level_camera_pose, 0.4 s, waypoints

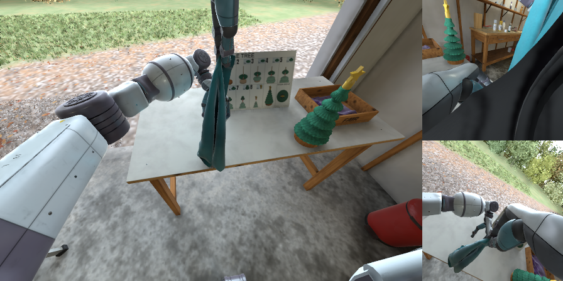R 29 131 355, 0 100 0, -18 0 98, 0, tips 19 50 154, 30 60 154, 5 64 154. L 5 432 469, -21 78 -60, -95 -1 32, 30, tips 21 -33 153, 30 -83 154, 5 -84 154. Base. Head -10 50. Camera 565, 0 77 64, 100 0 0
R507533339500600500482500598000t500500500i500500500m500500500 L501608367479578440405499532030t500500500i500500500m500500500 B500500500 E500500

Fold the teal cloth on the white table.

Rt507538482i498478489m502488494 L503609366478577440406500534030
